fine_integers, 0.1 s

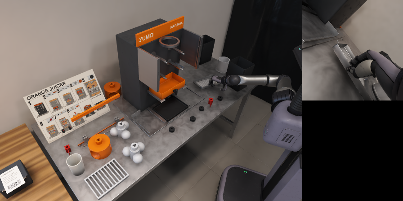R 483 -412 762, 34 -15 -93, 85 -38 37, 0, tips 15 36 103, 18 46 105, 3 43 105, -10 43 101. Base. Camera 371 926 1775, 30 -67 -68, -92 -40 0
48266,-41175,76192,23600,15222,2965,0,1458,3608,10257,1756,4574,10534,287,4265,10501,-1035,4263,10066,0,0,0

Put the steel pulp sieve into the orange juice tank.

48229,-41167,78725,23577,15212,2962,44,1906,6942,7872,1554,1954,9004,472,2909,9683,-967,4014,9919,1,-4,-1
